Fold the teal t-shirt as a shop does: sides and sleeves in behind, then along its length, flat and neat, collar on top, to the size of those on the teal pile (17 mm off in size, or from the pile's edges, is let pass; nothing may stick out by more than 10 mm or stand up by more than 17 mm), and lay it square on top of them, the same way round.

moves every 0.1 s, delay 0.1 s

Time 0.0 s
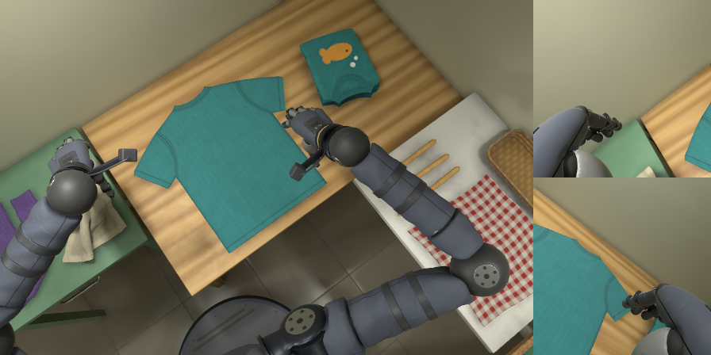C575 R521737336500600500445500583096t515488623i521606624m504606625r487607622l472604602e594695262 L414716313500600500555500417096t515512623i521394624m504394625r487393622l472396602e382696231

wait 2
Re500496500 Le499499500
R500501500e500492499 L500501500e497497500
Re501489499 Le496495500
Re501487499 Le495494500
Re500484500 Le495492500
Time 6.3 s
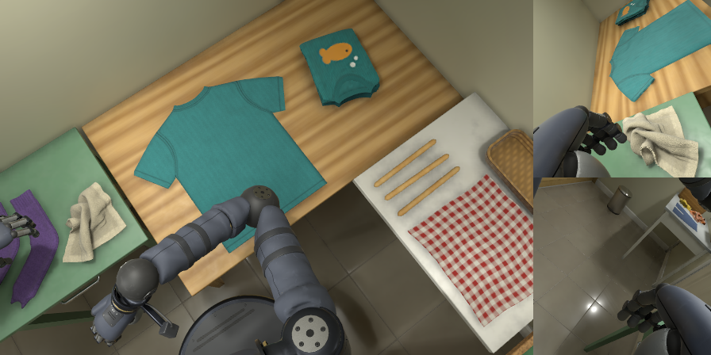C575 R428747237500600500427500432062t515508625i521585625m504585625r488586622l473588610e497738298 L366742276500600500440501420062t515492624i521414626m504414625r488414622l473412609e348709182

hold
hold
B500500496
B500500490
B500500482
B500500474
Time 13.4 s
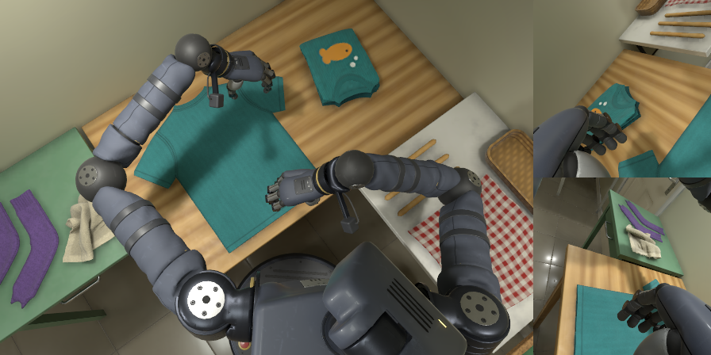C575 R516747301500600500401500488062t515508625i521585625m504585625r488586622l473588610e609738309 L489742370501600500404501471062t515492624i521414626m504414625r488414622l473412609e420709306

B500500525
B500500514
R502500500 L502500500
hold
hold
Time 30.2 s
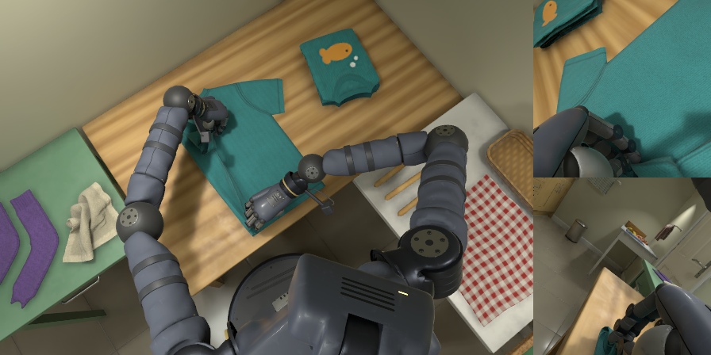C575 R496792297466591475427458446000t512550620i522553625m505558626r488550622l473552609e604736334 L463791364479597485418474449000t517444618i529447625m504446625r488451622l473449610e436725286

hold
R500500500501500499500t507521488i498484492m500488494 L502500501500500499500t502485491i491514494m501509496r500499500
R500500500502500497500t505508496i498493496m500493496r500504500l499504500 L505501503501500497500t500498499i491507497m501504498r500495500l499496500
R500500500503500496500t503491503i499502500m499498499r500507500l499507500 L507502504502500497500t499514505i493499499m500498500r500492500l499493500
R500500500503500496500t503484504i500506501m500501499r500508500l500507500 L507502504502500497500t499520506i496498499m500496500r500492500l500493500
R501500500503500496500t504481505i500508501m500502499r500507500l500507500 L505501503502500497500t500527507i497496499m501493501r500492500l501494499
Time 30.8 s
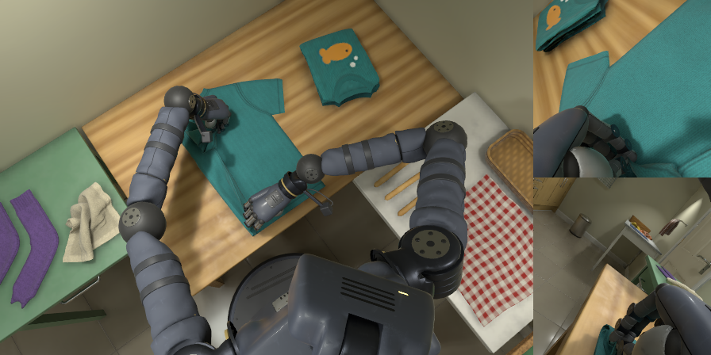C575 R497792298470593478425463445000t511547621i521555625m504559626r488555622l472557609e602734335 L465791366482597487417478448000t516444618i524441626m503445625r488445622l472444610e437725286

R501500501503500496500t504485503i500506500r500505500l500505500 L503501502502500497500t499530508i496499499r500496500l500495500
R501500501503500496500t501493501i500504500m500503500r500504500l500505500 L502501501503500497500i498496499m501494500r500495500l500494500
R501499500503500496500i500503500m500504500r500504500l500505500 L501500500503500497500t500504500i499496500r500496500l500494500
R501499500503500496500r500504500 L501500500502500497500i501497500r500496500
R501500501503500496500t499498500i500503500m500504500r500504500l500504500 L501500501502500497500t500499499i501496501m500497500r500496500l500496500
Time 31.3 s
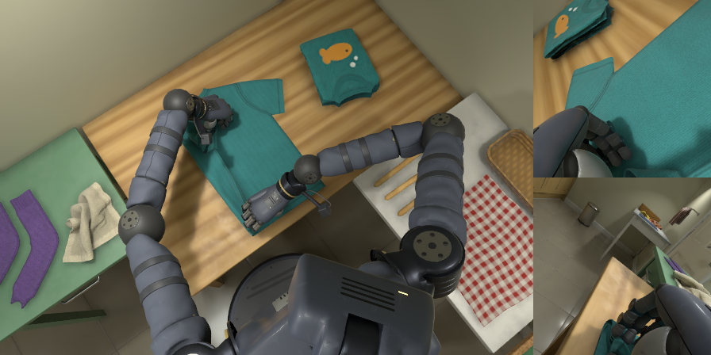C575 R497792298477596483423472443019t516530625i521563625m504563625r488563622l472566609e599730338 L467792366488599491416485448021t515473625i520437625m504436625r488437622l473435609e436727285

R502500501503500496500i500503500e493490506 L502500501502500497500r500497500l500497500
R501499501503500496500 L502500501502500498500i500498500
hold
R500500500 L499500500500500499500
hold
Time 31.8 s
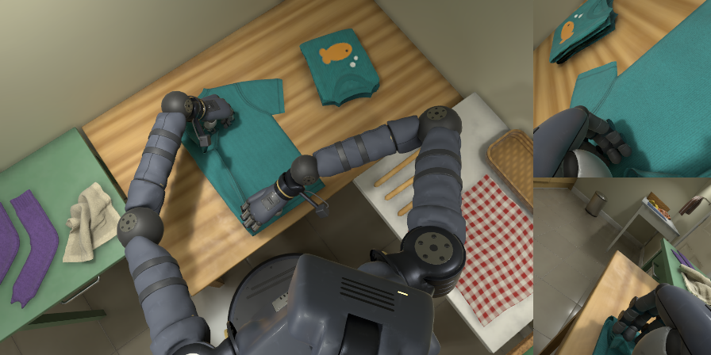C575 R498792299483598488421479442024t515528625i521566625m504566625r488566622l472569609e596726341 L467792367491599494416489447024t515472624i521434625m504434625r488433622l472431609e436729284

hold
hold
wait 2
R500500499503500496500 L502499501502500498500
R499500498506500492500 L503499502504500496500
R498499498507500490500 L503500502504500495500
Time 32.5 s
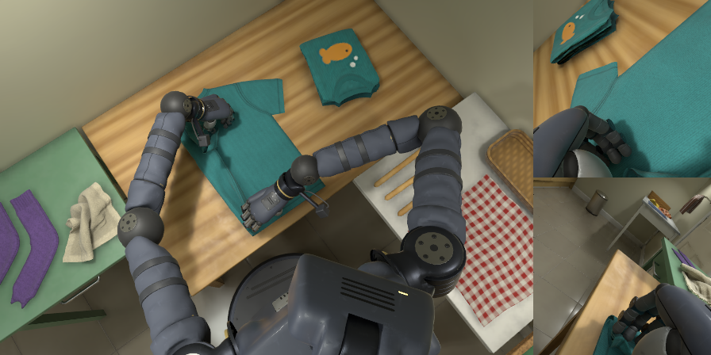C575 R498792299485598489421481442024t515528625i521566625m504566625r488566622l472569609e596725341 L468792367493600495415491447024t515472624i521434625m504434625r488433622l472431609e435729284

R498499498507500490500 L503500502504500495500e497503497
R500499500507500490500 L504500502504500494500
R502499502507500491500 L504500503504500494500
R504499503 L504501502504500495500
R504500503501500498500 L503500502504500495500
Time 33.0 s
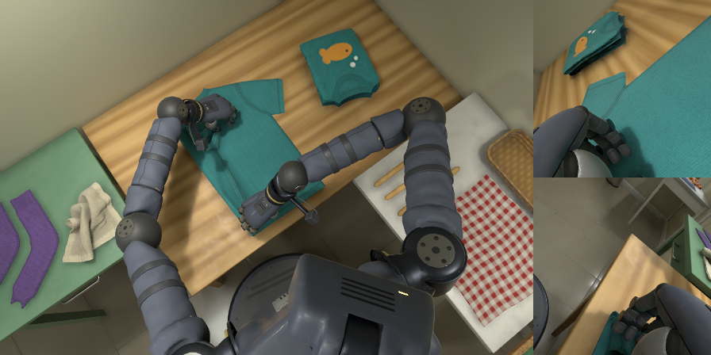C575 R499792299503600502419503441024t515528625i521566625m504566625r488566622l472569609e586722344 L470792369503600502415504447024t515472624i521434625m504434625r488433622l472431609e434732281

R505500503 L503500502504500495500
R505500503 L504500503503500495500
R505500503 L504500503
R505501503 L505501503501500499500
R505501504 L505501503
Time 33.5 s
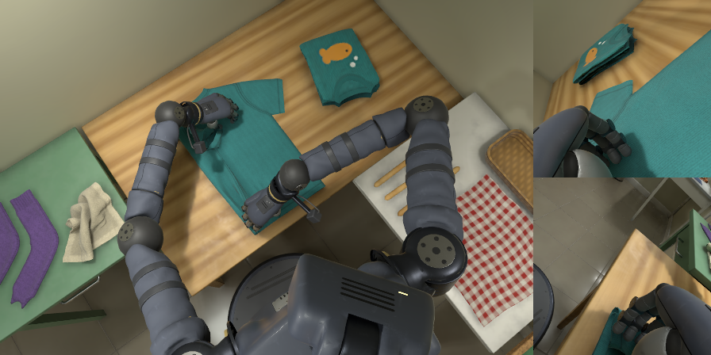C575 R501792301504600503419505441024t515528625i521566625m504566625r488567622l472569609e588720344 L472792371511599508416513448024t515472624i521434625m504434625r488433622l472431609e435734280

R505500503 L505501503
R505500503 L505500503
R505500503 L505500503
R505500504 L504500503
R504500504 L504500503
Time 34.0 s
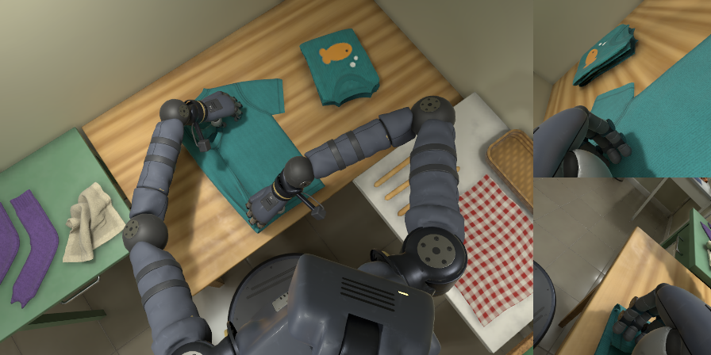C575 R504792303504600503419505441024t515528625i521566625m504566625r488566622l472569609e591720344 L475792372511599508416514448024t515472624i521434625m504434625r488433622l472431609e437734282

R504501503 L505500503
R504501503 L505501503
R503500502
L501500501
R500500500
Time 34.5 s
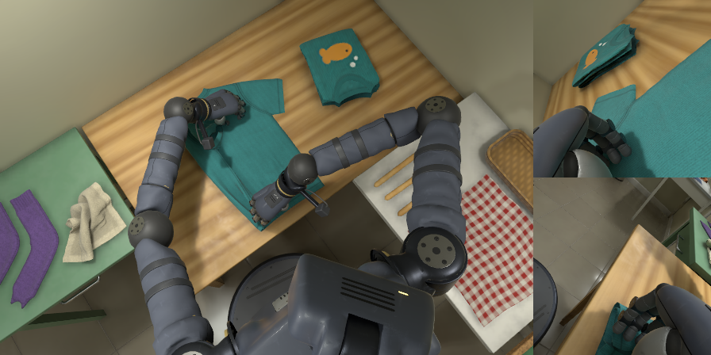C575 R506792304504600503419505441024t515528625i521566625m504566625r488566622l472569609e594719344 L477793374511599508416514448024t515472624i521434625m504434625r488433622l472431609e440734283

hold
Rt500501500i500498500m500499500r500499500l500499500
R500497499499500501500 L500499500
R499493499498500503500t500503500i500496500m500496500r500497500l500497500 L500498500
R496493497498500504500t501509498i500497499m500498500r500495500l500494500 L500496500499499500500
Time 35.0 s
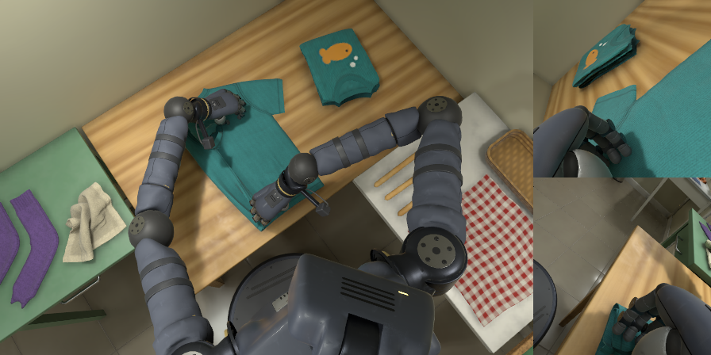C575 R506791304503600502419504441022t515529625i521565625m504565625r488566622l472568609e594719343 L477792374511599508416514448024t515472624i521434625m504434625r488433622l472431609e440734283

R493495495498500503500t500504500i500497500m500497500r500496500l500497500 L500494500
R490497492500500500500t500505499i500497500r500495500l501495500 L499492499499499501500
R488499492502500497500t501513496i500492498m500496499r500496500 L499491499499499502500
R489500492503500495500t500501500i500498500m500498500l500496500 L498489499499499502500
R490501493504500495500t501507498i500496499m500498499r500497500l500497500 L499488499498499502500
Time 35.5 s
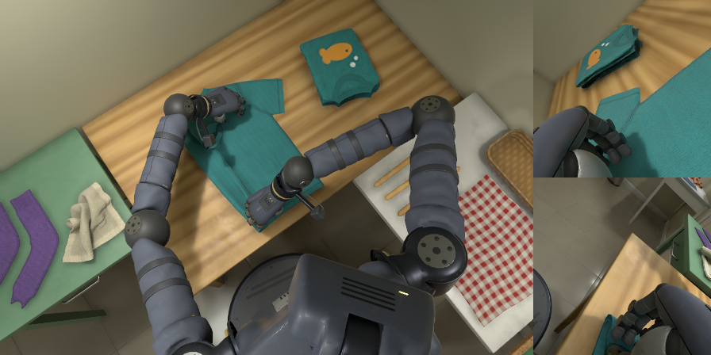C575 R501789301503600502419503441003t516541622i521557624m504561625r488559622l473561609e590720344 L477789374509599507417511446024t515472624i521434625m504434625r488433622l472431609e438732283

R493503495503500496500t499495502i500501501m500498500r500499500l500499500 L499488499498499502500
R496505497502500498500t500503499i500498499r500498500l500498500 L498488499498499502500e493489501
R499506499t501515494i500492497m500495499r500498500l500498500e495500501 L497489498499498502500
R500506499t500499500i500501500m500501500 L496491497499498501500
R500505500t501508497i500496499m500498499r500498500 L495491496
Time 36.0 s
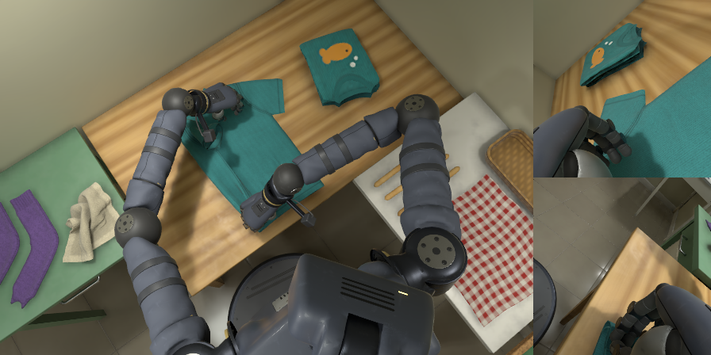C575 R499792299508600506420510441000t516545621i521555624m504557624r488555622l472557609e583721345 L475782373505600504418507443024t515472624i521434625m504434625r488433622l472431609e434728284

R500504500t503517492i499489496m500496498l500499500 L493491496499499501500
R500502500t503521489i499487495m500494497 L491491495499498501500
Rt503518491i499488495m500496498 L491492495
R500500500499500501500t502509496i499491497m500499500r500501500l500501500 L489492494500499501500
R500500500498500502500t501495502i500499500m500504502r500505500l500505500 L489492494500499501500
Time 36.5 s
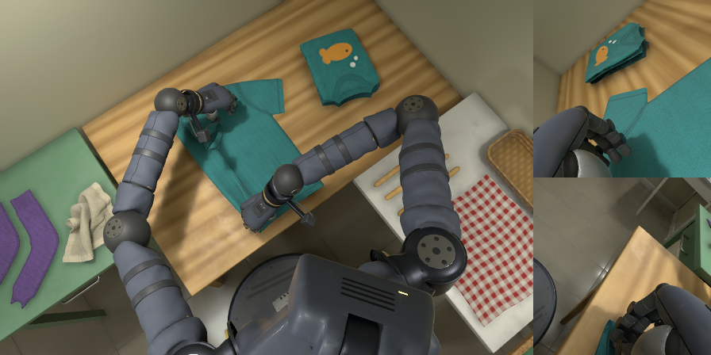C575 R499793299507600505420509441000t515549620i521556624m504554623r488554622l472556609e583721345 L471778370504600503419505441024t515472624i521434625m504434625r488433622l472431609e428726281

R500500500498500502500t500485504i500505501m500506502r500507500l500507500 L487493493499498500500
R500500499499500502500t500485504i500506501m500506502r500507500l500506500 L486493492499498500500
R499500499499500502500t500487503i500509501m500506501r500505500l500505500 L485494492
Rt500493501i500507500r500503500 L484494491499499501500
R500501500499501501500t500494500i500508500m500505500r500504500l500504500 L483495490499498501500
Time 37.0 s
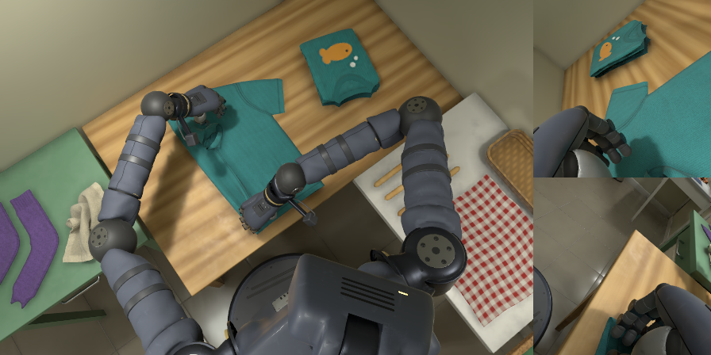C575 R499793299504600503420505441014t515533624i521562625m504562625r488562622l472564609e584722345 L464774366503600502421504439024t515472624i521434625m504434625r488433622l472431609e423725277

R500501500i500506500 L481495490
R499500499499500501500t500494500i500507500m500504500r500504500l500504500 L480496490499499501500
Rt500493500i500508500m500506500r500505500l500505500 L480496489499499501500
R499501499500500501500t500495500i500507500 L479496489e487496487
R499501499500500501500t500496500i500507500m500505500r500505500l500505500 L478497488500498500500e486495487
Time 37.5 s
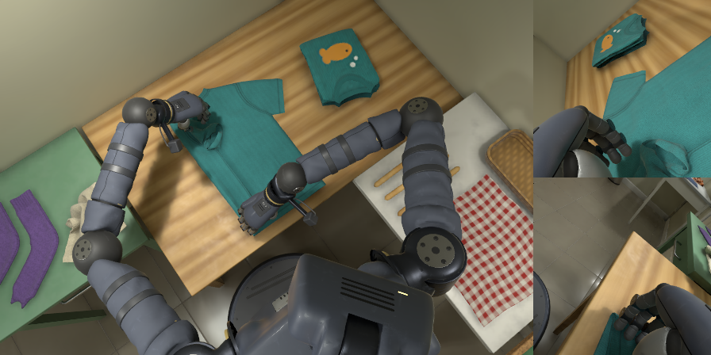C575 R498793299502600501419503441030t515525624i521572625m504568625r488569622l472571609e585722344 L453772361501600501422502437024t515472624i521434625m504434625r488433622l472431609e416723271

Rt500497501i500505501m500503501 L479498489
Rt500495501i500505501m500505501r500504500l500504500 L480499489499499501500
R500500500499500501500 L482499491499499501500
R499500500t500496500i500504500m500506500r500504500l501504500 L484498492
Rm500505500 L486499492
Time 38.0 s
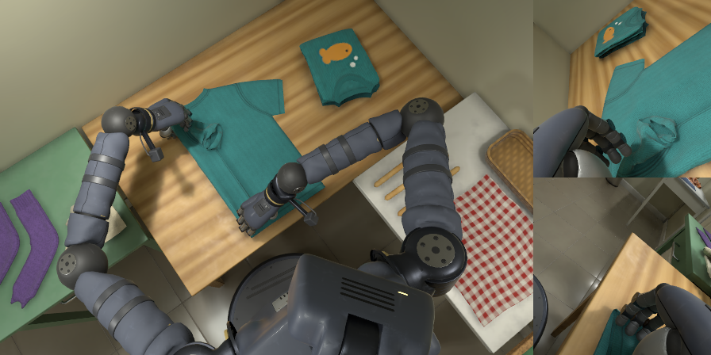C575 R498793299501600500419501441042t515520625i521578626m504574625r488574622l472576609e586723344 L443771355500600501424501435024t515472624i521434625m504434625r488433622l472431609e410722264

R499500499t500497500i500504500m501506500r500504500l500504500 L487500493499499500500
R499501499t500497500m501505500 L490500494
R499501499t500496500i500504500m500507500r500504500l500504500 L492500496
L494500497
R500500499
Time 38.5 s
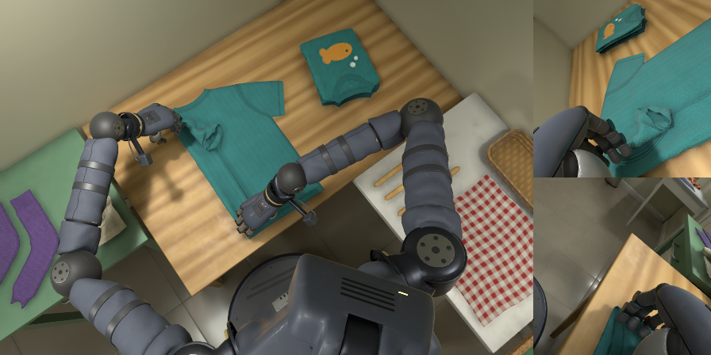C575 R497793298500600500419501441053t515515625i521583625m504582625r487580622l472582609e585723344 L437771352500600500424500434024t515472624i521434625m504434625r488433622l472431609e407722261

L499500499
Ri500499500m500501501
Rm500500501
Ri500498500m500499501
Rt501505499r500497500l500497500 Lt500496500i500503500m500504500r500504500l500504500
Rt501510499i500496500m500499500 L501500501500499500500t500494499i500502500m500501500
Rt500499500i500498500m500498499r500501500l500501500 L503500502t501483495i500508498m500504499
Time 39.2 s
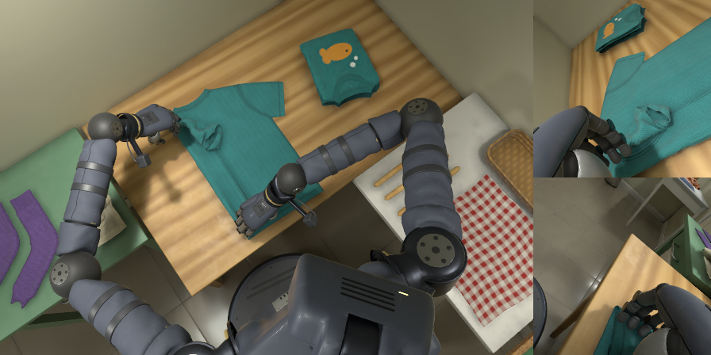C575 R497793298500600500419500441053t515514625i521583625m504583626r487580622l473582609e585723344 L436771352500600500424500435022t515472624i521434625m504435625r488434622l472432609e407722260

Ri500498500m500498499 L507500504500498500500t500497499i500501500m500501500
Rm500498500 L511500505500496500500t501490497i500506499m500504499
Rt500497500 L514500507500494500500t499508502i500498501m500500501
L516501508500493500500t500498500i500502500m500501500
L519502510500492500500t499508503i500497501m500499501e504497507
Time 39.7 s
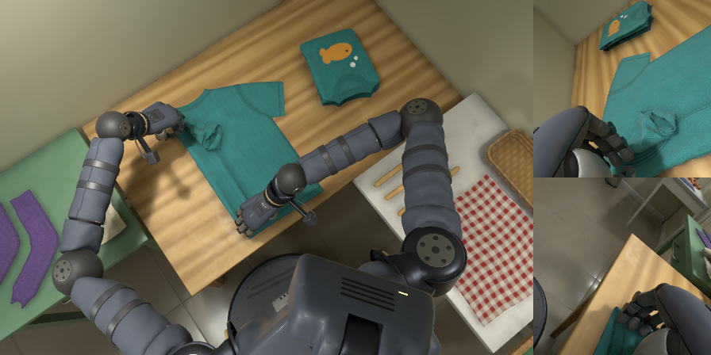C575 R497793298500600500419501441052t515514624i521580625m504581625r487581622l472583609e585723344 L441771354500600499428500430006t516460622i521441624m504439625r488437622l472435609e408722262

L521503511500491500500
L522504511501490500500
Ri501500500 L521505511501489500500
L521506511500489500500
L519507511500489501500
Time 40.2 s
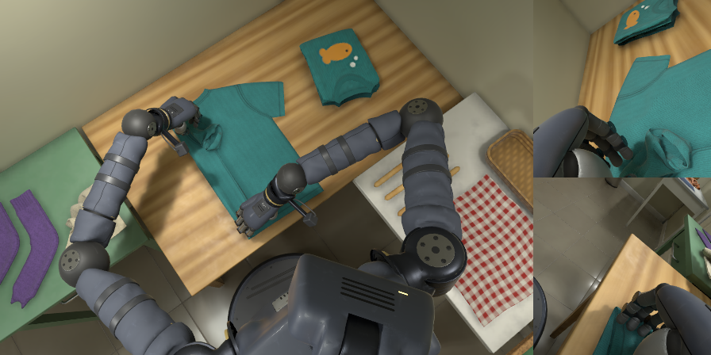C575 R497793298500600500419501441052t515513624i521580625m504580625r487581622l472583609e585723344 L451773360501600500442500419015t515468625i521438625m504438626r488437622l472435609e411722266

L518508510500489500500
L517509509500489500500
L516510508500489500500
L515510508501489500500
L513511508500490500500
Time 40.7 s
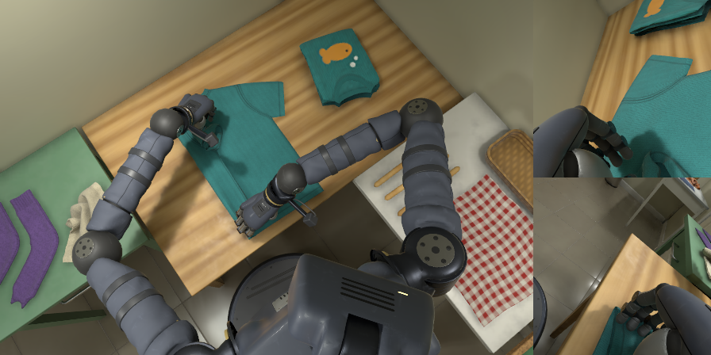C575 R497793298500600500419501441052t515513624i522580625m504580625r487581622l472583609e585723344 L461777365500600500460500409015t514468625i521438625m504438626r488437622l472435609e417723272

Ri499500500 L512513508500490500500
L510516507500491500500
L510519506500493500500e511506507
L506519504500495501500
L503518503500496501500
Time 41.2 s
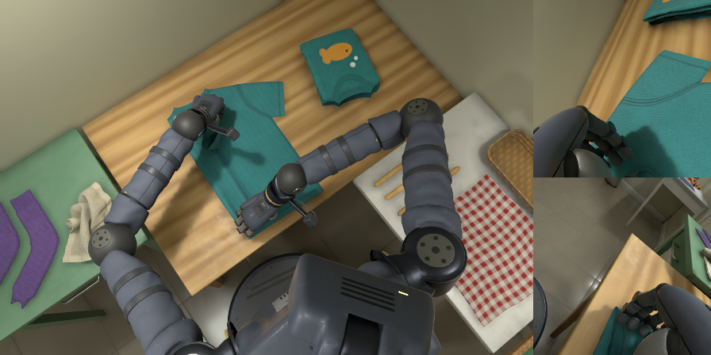C575 R497793298500600500419501441052t515513624i521580625m504580625r487581622l472583609e585723344 L467785369501600499476500403015t515468625i521438625m504438626r488437622l472435609e423727276

L502515501
L501512500
L499507499
L499504500
L500502500
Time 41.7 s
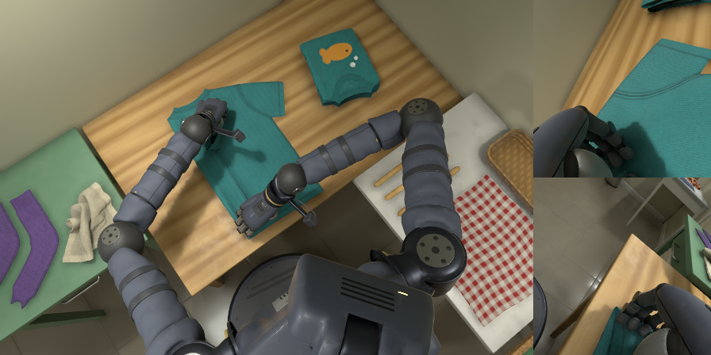C575 R497793298500600500419501441052t515513624i521580625m504580625r487581622l472583609e585723344 L468792370500600499479499402015t515468625i521438625m504438626r488437622l472435609e426730276

Ri501500500m500500499
hold
Lt501501500
hold
Rm500500501
hold
Lt500501499
hold
Ri499500500
hold
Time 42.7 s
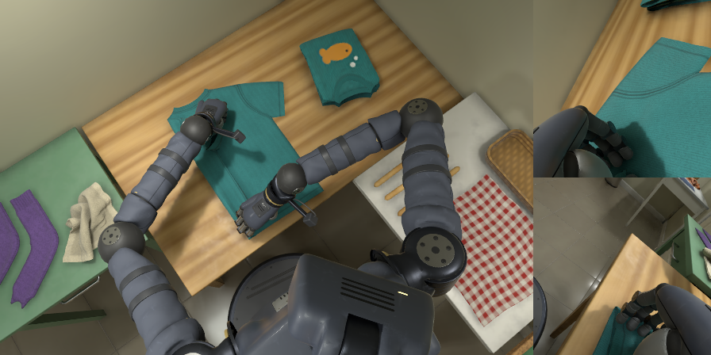C575 R497793298500600500419501441053t515513624i521581625m504580625r487581622l472583609e585723344 L468793370500600499479499402016t515469624i521438625m504438626r488437622l472435609e426730276

Lt500500501
Lt500501501i500501500m500501500r500501500l500502500
Lt500496499i500503499m500503499r500507500l500507500
Lt501490497i500506498m500504498l500507500
Lt501488496i500507498m500504498
Ri501500500 Lt501490497m500503499r500502500
Lt499507503i500496502m500499502r500502500l500502500
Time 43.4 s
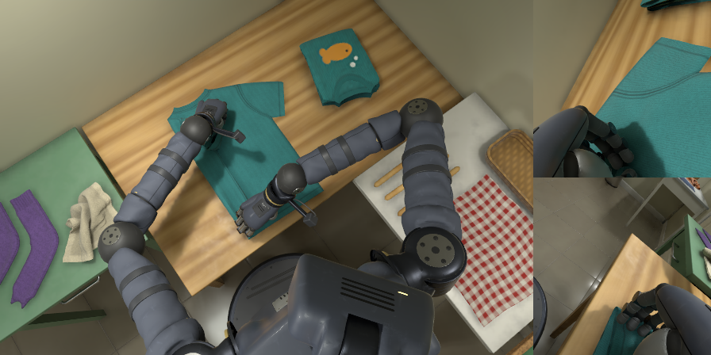C575 R497793298500600500419501441053t515513624i521581625m504580625r487581622l472583609e585723344 L468793370500600499479499402004t516461622i521443624m504442624r488444622l472442609e426730276

Lt499506504i500499502m500502502r500505500l500505500
Lt499503503m500503501r500505500
Lt500496501i500505500m500505500r500506500l500505500
Lt500494500i500505500m500506500r500505500l500505500
Lt500494500i500505500m500505500
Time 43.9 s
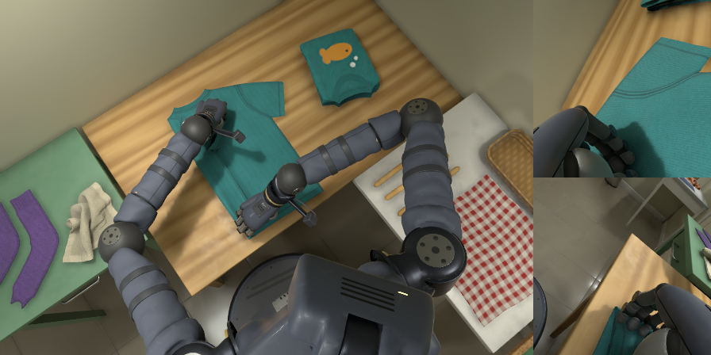C575 R497793298500600500419501441053t515513624i521581625m504580625r487581622l472583609e585723344 L468793370500600499479499402003t515463625i521444625m504445626r488450622l472448609e426730276

Ri500499501m500501500 Lt500493500i500505500m500506500l501502500
Li500506499
Lt500495498i500503499m500503498
Ri499500500 Lt501486496i499508497m500506497
Lt501481493i499510496m500508496
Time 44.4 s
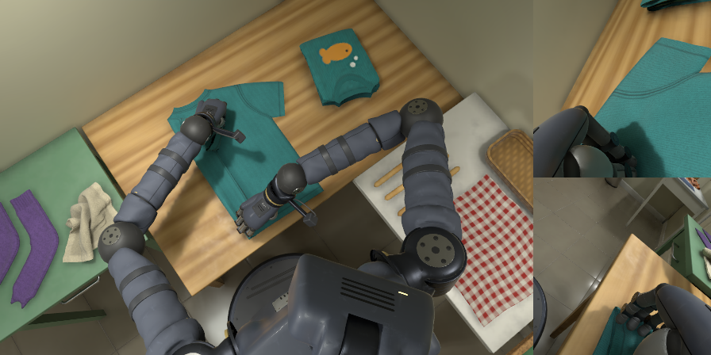C575 R497793298500600500419500441053t515513624i521580626m504581625r487581622l472583609e585723344 L468793370500600499479499402000t515459626i522450626m504449627r488453622l473451609e426730276

Lt502479493i499509496
Ri500500499 Lt502479493
Li498509497
Lm502507497
hold
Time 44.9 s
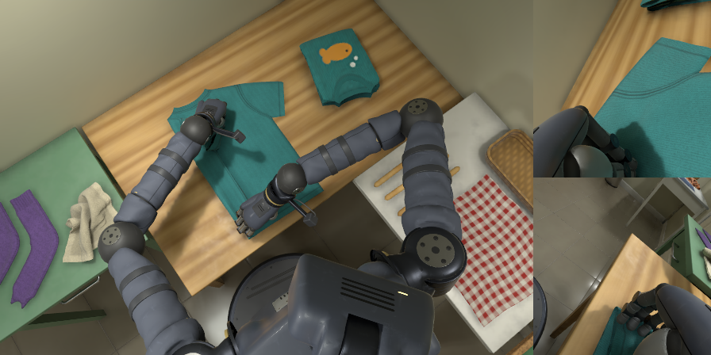C575 R497793298500600500419501441053t515513624i521580625m504581625r487581622l472583609e585723344 L468793370500600499479499402000t514457625i522450626m503451627r488453622l473451609e426730276

Rm500500501 Lt502481493
hold
Ri501500500
hold
Rm500500499
hold
L500498500
L500496501500501500500
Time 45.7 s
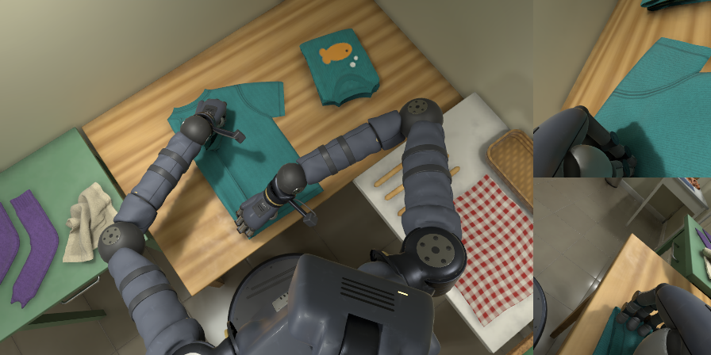C575 R497793298500600500419501441053t515513624i521580625m504580625r487581622l472583609e585723344 L468793370500600499479499402000t514455625i522448626m504453626r488453622l473451609e426730276

L501493502501502500500
L502491503500503499500
Ri499500501 L503491504500503500500
Rm500500501 L503492505500503500500
L504494505500504500500
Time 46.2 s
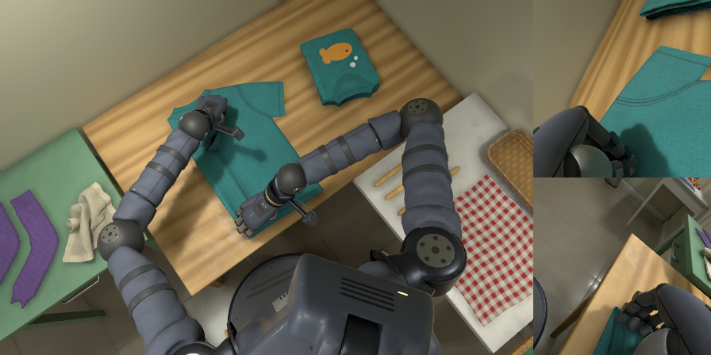C575 R497793298500600500419501441053t515513624i521581626m504580625r487581622l472583609e585723344 L469789371500600500475500403000t515455625i522448626m504453626r488453622l473451609e426729277

L505496506500504500500
L506498507500504500500t500502499i499502499m500496499r500496500l500496500
Ri500500499 L506499508500504500500
L506499508500503500500m500497500
L505499506500502500500t501494498i500505498m500500501
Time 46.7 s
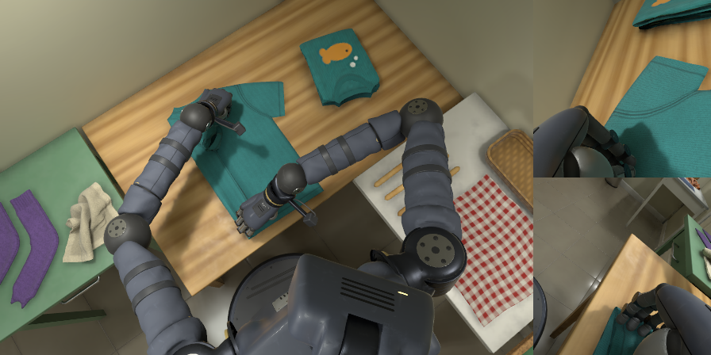C575 R497793298500600500419500441052t515513624i521580625m504580626r487581622l472583609e585723344 L472788375500600500468500405000t515458625i521448626m504450624r488450622l473448609e429728280

L504499504500502500500t501494499i500504499m500501500
Ri501500500 L502500502
Rm500501499 Lt501496499i499503499m500500499
Lt501498499i499502499
L500500500
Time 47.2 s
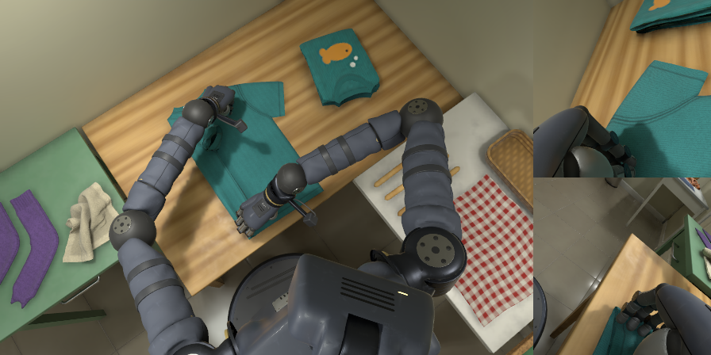C575 R497793298500600500419501441053t515513624i521581625m504581625r487581622l472583609e585723344 L473787376500600499466500406000t514458625i521448626m504450625r488449622l473447609e432728282

Lt501496499i500503499
Lt501495498
Rm500500501
Ri499500501 Lt501496499m500501500
Lt501496499
hold
Lt501497499
hold
Ri500500499
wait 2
Li500502499
Ri501500500
hold
Lt500496498i500503499
hold
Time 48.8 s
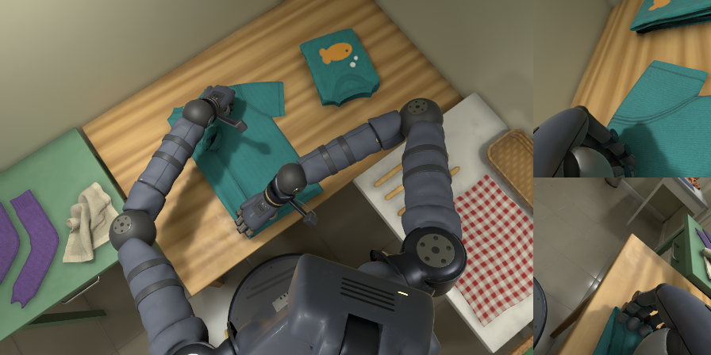C575 R497793298500600500419501441053t515513624i521581625m504581625r487581622l472583609e585723344 L473788376500600500466500406000t514457624i522448626m504450625r488449622l473447609e432728282

hold
L499500499
L498499498500501500500t500504500i500495501m500493501r499492501l498493501
Ri499500501 L497499496500502500500t500519501i500482501m500482501r499482501l498481502
L496498495500502500500t501527501i500475500m500472501r500473500l499477501
L495498493500503500500t500524500i499478499m500480499r501481499l501480499
L494498491500504500500t500513499i499487499m500487499l502489498
